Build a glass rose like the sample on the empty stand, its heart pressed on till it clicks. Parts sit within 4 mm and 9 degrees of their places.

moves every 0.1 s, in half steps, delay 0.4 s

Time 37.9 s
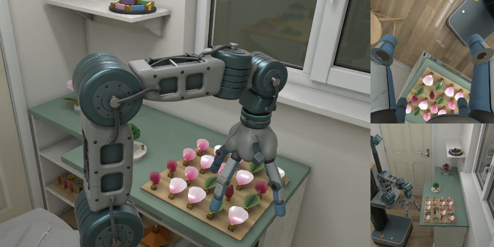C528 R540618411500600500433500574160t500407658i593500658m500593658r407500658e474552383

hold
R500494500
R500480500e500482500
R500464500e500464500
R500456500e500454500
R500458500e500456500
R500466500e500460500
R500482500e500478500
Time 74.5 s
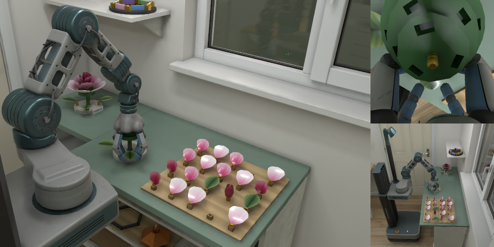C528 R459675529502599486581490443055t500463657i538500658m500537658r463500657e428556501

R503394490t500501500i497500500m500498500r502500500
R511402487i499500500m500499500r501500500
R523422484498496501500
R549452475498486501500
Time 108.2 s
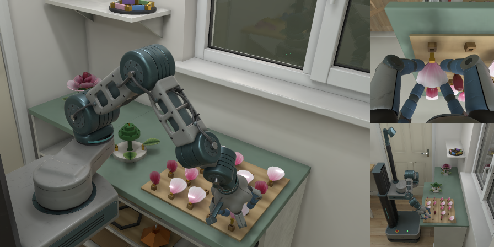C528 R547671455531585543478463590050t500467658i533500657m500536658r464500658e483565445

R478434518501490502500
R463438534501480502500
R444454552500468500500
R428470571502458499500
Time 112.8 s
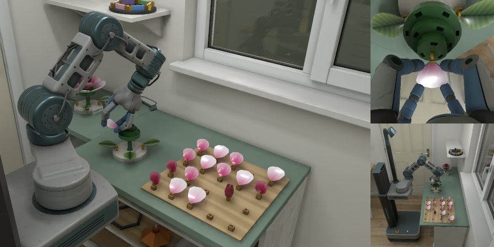C528 R440656549448585497443463427050t500467658i533500657m500536657r464500657e445560504

R500504500m502490497
R500510500501498502500m502490497
R500510500500498500500m502490497
R500508500m502490497
R500506500500500497500m502490497
R500504500m502490497
Rm502490497
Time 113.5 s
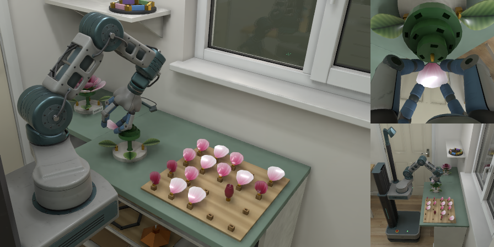C528 R440657549447585497444463426050t500467658i533500657m500536657r464500657e446561505

Rm502490497
R500500500m502490497
Rm502490497
Rt500504499i494500498m501493498r507500498
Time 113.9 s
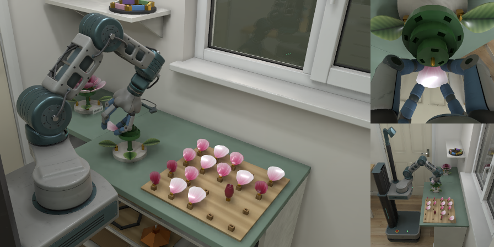C528 R440659549448586497443463426050t500467658i533500657m500536657r464500657e445561505

Rt500502499i498500499m500498499r502500499
Rt500499500i501500500m500501500r499500500
Rt500497500i503500500m500503500r497500500
Rt500496500i504500500m500504500r496500500
hold
Rt500497500m500501500r499500500
Ri502500500m500499500r501500500
hold
R504492499
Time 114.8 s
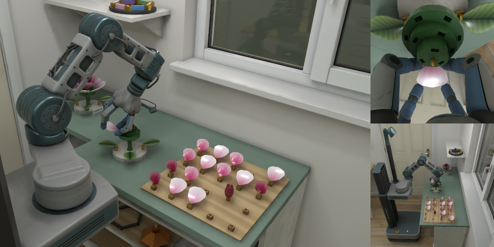C528 R440659549449586497443463426059t500462658i538500657m500540658r459500658e445561505

R510482500
R518464502
R524450503
R527438500
R530436498500502500500t500499500i501500500m500501500r499500500
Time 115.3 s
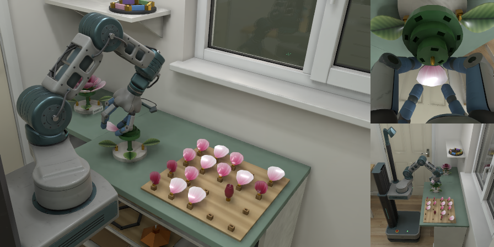C528 R441657549449586497443463426060t500461658i539500657m500539657r460500657e445560504

R550452494500512500500
R571472489500522500500
R586490485500536503500
R589498483500552503500
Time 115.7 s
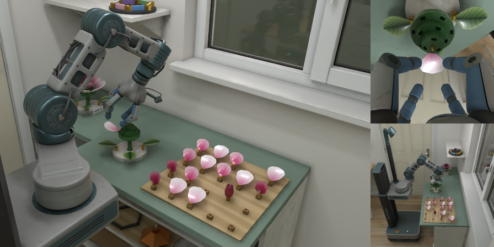C528 R446645549449586498443464426060t500460658i539500657m500539657r460500657e448556502

R589500483500564500500
R589500483500572497500
R587504484499576498500
R589506483499578498500
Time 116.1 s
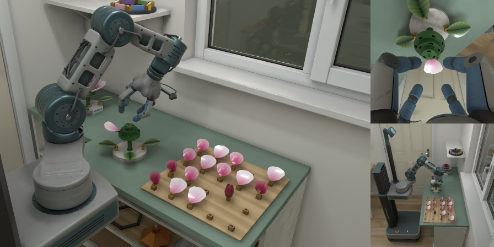C528 R463641546450586511426464444062t500460658i540500657m500540658r460500658e456555497

R587510484499578498500
R586512485499576498500
R586518485499576498500
R586520485498578497500e486500488
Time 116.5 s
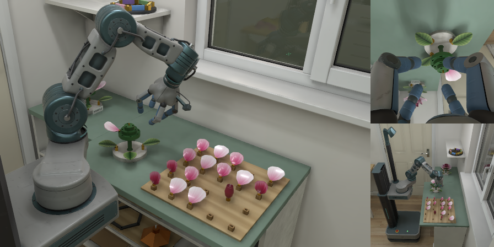C528 R482642543463586535407464491062t500460658i540500657m500540658r460500658e458552488

R583522485498578497500e485502493
R581524489499576498500e491502501
R583528489499576498500e497504507
R582528491499574498500e499510513
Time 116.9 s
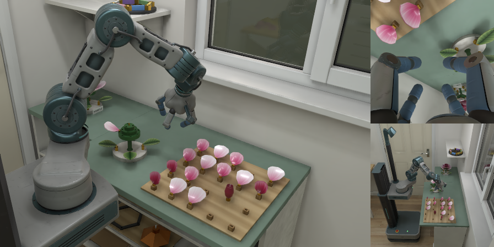C528 R501645540488587548417464544062t500460658i540500657m500540658r460500658e457551484

R580528492499564498500
R580530492499552498500
R571540493497536500500
R553544499499520498500
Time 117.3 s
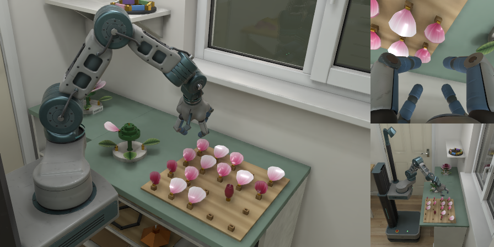C528 R518650538512587547448465578062t500460658i540500657m500540658r460500658e457552484

R532538504499508498500
R515528504
R502516503
hold
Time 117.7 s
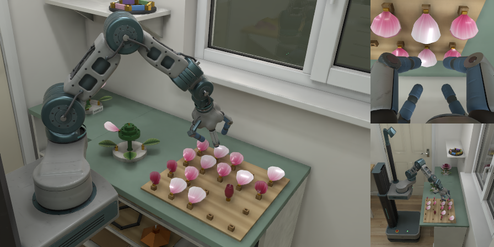C528 R535659535527588540478466591062t500460658i540500657m500540658r460500658e465558488

hold
hold
R503510505
R508524511
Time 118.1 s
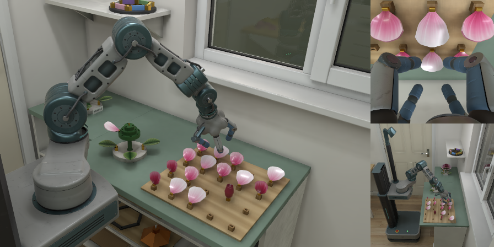C528 R537663536528588539479466592062t500460658i540500657m500540658r460500658e468560489

R515544521
R517556527502500499500
R516552523
R512538516
R507520510
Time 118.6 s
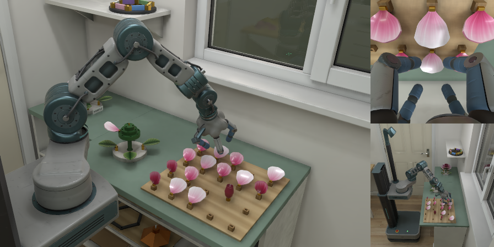C528 R538666537528588539478466592062t500460658i540500657m500540658r460500658e472563491

R502510506
R500504503
hold
R500500500
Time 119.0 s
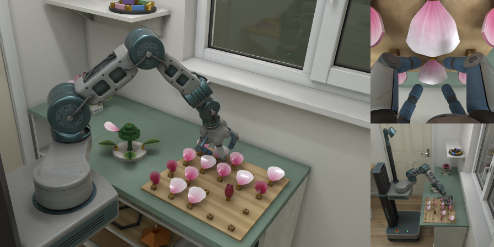C528 R541676542528588540478466591062t500460658i540500657m500540658r460500658e477569494

Rt500506500i496500500m500495500r505500500
hold
Rt500506500i496500500m500495500r505500500
Rt500506500i496500500m500495500r501500500
Rt500501500i496500501m500500499
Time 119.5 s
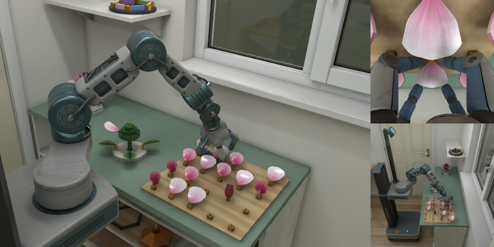C528 R541677542528587540478466591061t500460658i540500657m500540658r460500658e477570495

Rt500500499i496500500m500500499
Rt500504499i498500499m500495499r504500499
Rt500508497i494500497m500490497r509500497
Rt500509498i493500497m500489497r511500497
Ri492500497
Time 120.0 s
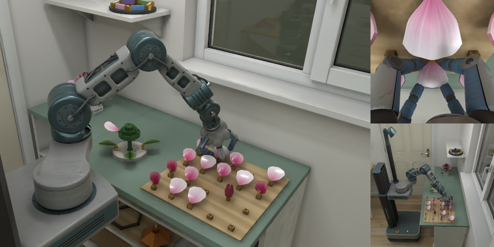C528 R542677542528587540478466591053t500465658i535500658m500537658r463500658e477569495

Ri493500498
R500498500503500498500
R499496498507502495500
R499492498507500495500
R499490498505500497500
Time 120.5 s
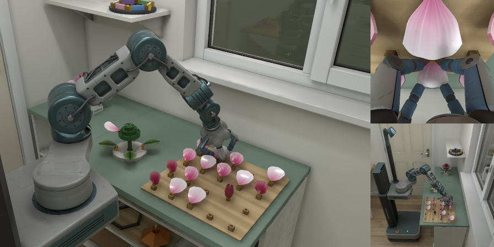C528 R542677542528587540478466591050t500467658i534500657m500536657r464500657e477569495

R500484500
R500478500
R500480500
R500486500
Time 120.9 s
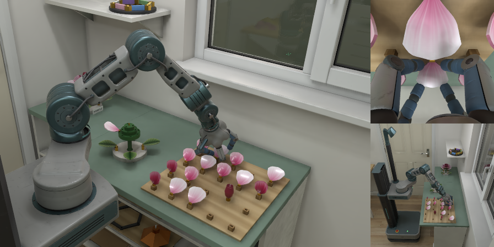C528 R541676542531585543478463590050t500467658i534500657m500536657r465500657e476569493

hold
hold
hold
R499490498
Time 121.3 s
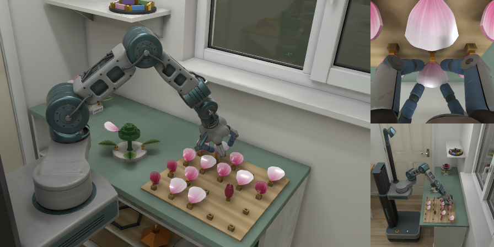C528 R541672542531585543478462590050t500467658i534500657m500536657r464500657e475566493

R499476498
R497454500
R494436502
R473428504500504500500
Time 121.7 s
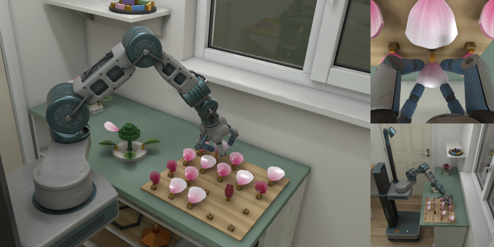C528 R541671542531585543478462590050t500467658i534500657m500536657r464500657e474566492

R451432508500508500500
R420444513500512500500
R397458515498516501500e390462495
R381464516498520501500e382468493
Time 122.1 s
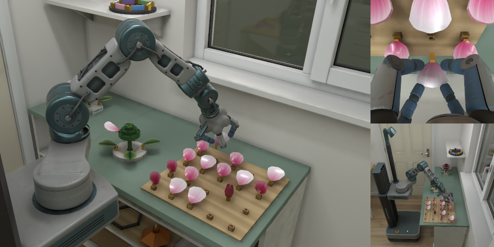C528 R540661542532585543478462590050t500467658i534500657m500536657r464500657e470561491

R375468518498522501500e383472491
R375470521498524501500
R376472522498526501500
R374476526497524500500
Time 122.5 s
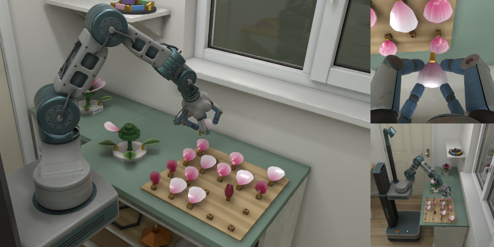C528 R519648545536585539489462592050t500467658i534500657m500536657r464500657e446551490

R376482530497522500500
R390490532500520500500
R408500529500518500500
R431518524498512501500
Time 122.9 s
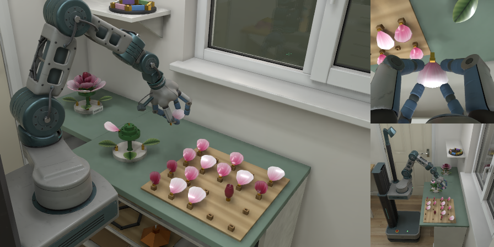C528 R496643549542585533504462593050t500467658i534500657m500536657r464500657e428547488

R453534517498508501500
R476546507
R490546503
R498538501
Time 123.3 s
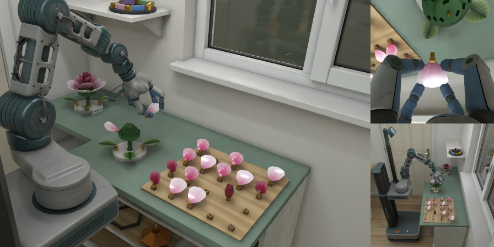C528 R473642556546585526517463591050t500467658i534500657m500536657r464500657e413547488

R500526500
R500512500
hold
R500500500
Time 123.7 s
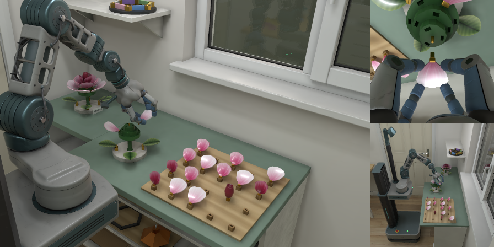C528 R469651557546585525519463591050t500467658i534500657m500536657r464500657e413549494

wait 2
R498504497499500498500
R495510496
R496510498
R500508500i492501497m500491498
R500508500
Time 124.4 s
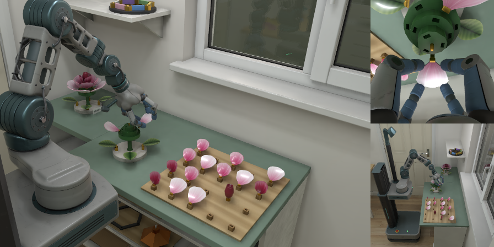C528 R469653557546585525519463591050t500467658i534500657m500536657r464500657e413550495

R500506500
R499504498
hold
hold
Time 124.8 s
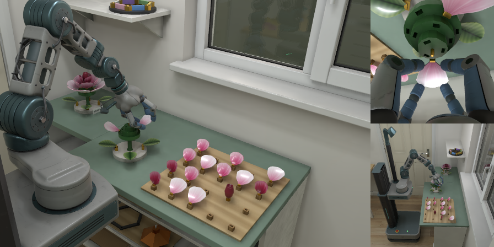C528 R469655557547585525518463591050t500467658i534500657m500536658r464500657e413551496

hold
R500504500
R500508500502500499500
R500510500500500500500
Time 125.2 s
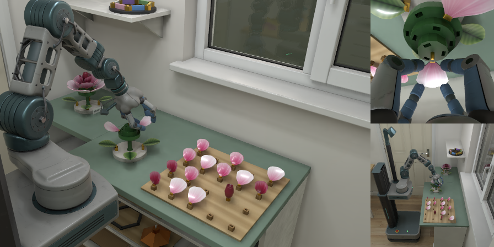C528 R469656557547585525518463591050t500467658i534500657m500536658r464500658e413551496

R500508500
R501506502500500503500
R501506502
hold
hold
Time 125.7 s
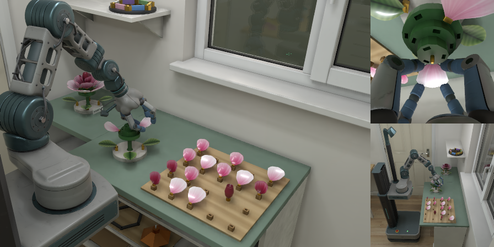C528 R469658557547585525518463591050t500467658i534500657m500536658r464500658e414552497

hold
Rt500504499i496501499m500495499r505501499
Rt500499500i499500500m500501500r499500500
Rt500498500i502500500m500502500r498500500
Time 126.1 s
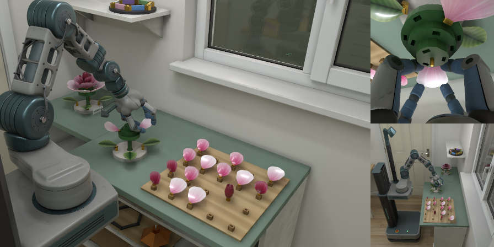C528 R469659557546585525519463591050t500467658i534500657m500536658r464500658e414552497

Rt500496500i504500500m500504500r496500500
Rt500496500i505500500m500504500r496500500
Rt500495500i503500500m500502500r497500500
Rt500497499r500500499
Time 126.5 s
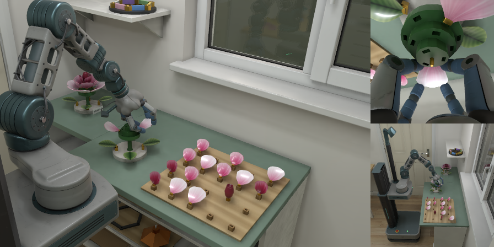C528 R469659557546585525519463591054t500465658i534500657m500538658r462500658e414552497

Rm500499499
R498494497r501500500
R494486495t500501500i501500500
R487470492
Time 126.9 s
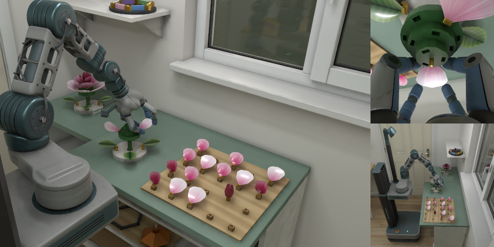C528 R469659557546585525519463591062t500460658i538500657m500541658r459500658e414552497

R481450491
R483438487
R494436485
R519448479498498501500t500499500i501500500m500501500
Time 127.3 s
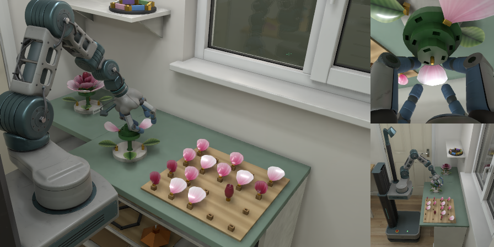C528 R467655556546585525519463591060t500460657i539500657m500540657r460500658e413550495

R550468467498494501500e509490464
R577488452498488501500
R595498440498482501500
R605508434500476503500
